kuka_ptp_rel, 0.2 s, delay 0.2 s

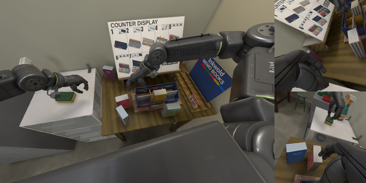R joints 102 51 -110 122 105 -48 4, 387 -88 184, -31 -2 -95, 42 89 -15, 67, tips 13 -1 104, 20 79 105, 5 80 105, -8 34 56, -18 33 50. L joints 112 63 -123 121 87 -37 8, 462 180 179, 0 0 -100, -64 77 0, 13, tips 13 -27 105, 20 -52 106, 5 -52 105, -8 -34 55, -18 -32 50. Torso joints 766. Base. Head -15 57. Camera 121 -18 592, 53 -14 -84, -26 -97 0

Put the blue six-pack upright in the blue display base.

R: PTP_REL {A1 -2.74, A2 -4.27, A3 1.42, A4 -3.00, A5 3.89, A6 -1.63, A7 -8.27}
R: GRIP(67.1)
L: PTP_REL {A1 0.10, A2 0.02, A3 0.05, A4 0.02, A5 0.12, A6 -0.11, A7 -0.03}
L: GRIP(12.8)
SET_torso({t1 -0.8})
